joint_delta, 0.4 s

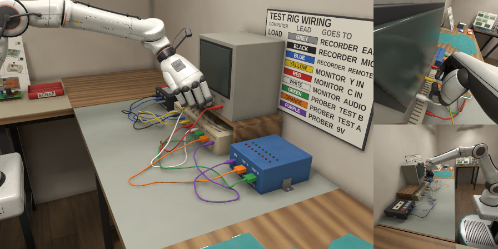R joints -1 25 80 -63 70 99, 781 -120 144, 42 1 -91, -1 -100 -2, 3, tips 25 49 155, 25 85 157, 9 61 105, -14 57 94, -31 56 84. Torso joints 404. Base. Camera 299 -1013 519, 39 83 -40, 90 -43 0

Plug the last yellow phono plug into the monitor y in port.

R499446554500501501527t498480504i497519504m500500500r500500499l501499501
